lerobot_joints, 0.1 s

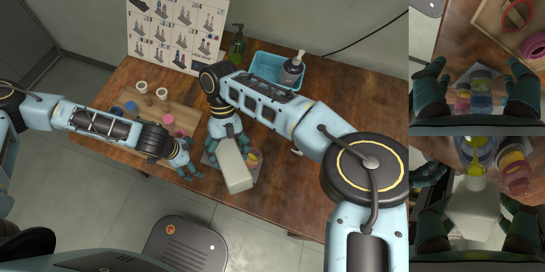R joints 99 1 -113 69 121 -103 115, 405 -41 178, -44 -34 -83, 60 -80 1, 62, tips 19 -37 131, 19 41 131, -19 38 131, -19 -40 131. L joints 77 48 -106 124 56 -55 -60, 389 72 65, 21 -31 -93, 82 57 0, 104, tips 18 60 131, 19 -60 131, -19 -61 131, -19 60 131. Torso joints 678. Base. Camera 211 -41 711, 39 14 -91, 36 -93 1
{"right_j1.pos": 98.7, "right_j2.pos": 1.0, "right_j3.pos": -113.2, "right_j4.pos": 68.6, "right_j5.pos": 121.4, "right_j6.pos": -103.1, "right_j7.pos": 115.5, "right_grip.pos": 55, "right_thumb_x.pos": 18.5, "right_thumb_y.pos": -37.4, "right_thumb_z.pos": 130.9, "right_index_x.pos": 18.6, "right_index_y.pos": 40.5, "right_index_z.pos": 131.3, "right_middle_x.pos": -18.6, "right_middle_y.pos": 38.4, "right_middle_z.pos": 131.3, "right_ring_x.pos": -18.6, "right_ring_y.pos": -39.5, "right_ring_z.pos": 131.0, "left_j1.pos": 77.0, "left_j2.pos": 47.7, "left_j3.pos": -105.8, "left_j4.pos": 124.2, "left_j5.pos": 56.4, "left_j6.pos": -55.1, "left_j7.pos": -59.9, "left_grip.pos": 93, "left_thumb_x.pos": 18.4, "left_thumb_y.pos": 60.3, "left_thumb_z.pos": 130.9, "left_index_x.pos": 18.6, "left_index_y.pos": -60.2, "left_index_z.pos": 131.0, "left_middle_x.pos": -18.6, "left_middle_y.pos": -60.6, "left_middle_z.pos": 131.1, "left_ring_x.pos": -18.6, "left_ring_y.pos": 60.3, "left_ring_z.pos": 131.2, "t1.pos": 678.2, "forward.pos": 0.0, "left.pos": 0.0, "turn_left.pos": 0.0}

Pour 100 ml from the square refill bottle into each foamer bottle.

{"right_j1.pos": 100.8, "right_j2.pos": 4.9, "right_j3.pos": -113.1, "right_j4.pos": 76.1, "right_j5.pos": 120.0, "right_j6.pos": -97.3, "right_j7.pos": 118.0, "right_grip.pos": 42, "right_thumb_x.pos": 18.5, "right_thumb_y.pos": -15.1, "right_thumb_z.pos": 127.5, "right_index_x.pos": 18.6, "right_index_y.pos": 0.7, "right_index_z.pos": 120.0, "right_middle_x.pos": -18.6, "right_middle_y.pos": 0.6, "right_middle_z.pos": 119.9, "right_ring_x.pos": -18.6, "right_ring_y.pos": -0.8, "right_ring_z.pos": 120.4, "left_j1.pos": 77.0, "left_j2.pos": 47.8, "left_j3.pos": -105.8, "left_j4.pos": 124.3, "left_j5.pos": 56.5, "left_j6.pos": -55.1, "left_j7.pos": -59.9, "left_grip.pos": 94, "left_thumb_x.pos": 18.4, "left_thumb_y.pos": 60.6, "left_thumb_z.pos": 130.9, "left_index_x.pos": 18.6, "left_index_y.pos": -59.8, "left_index_z.pos": 131.4, "left_middle_x.pos": -18.6, "left_middle_y.pos": -60.8, "left_middle_z.pos": 131.0, "left_ring_x.pos": -18.6, "left_ring_y.pos": 60.7, "left_ring_z.pos": 131.1, "t1.pos": 678.0, "forward.pos": 0.0, "left.pos": 0.1, "turn_left.pos": 0.0}
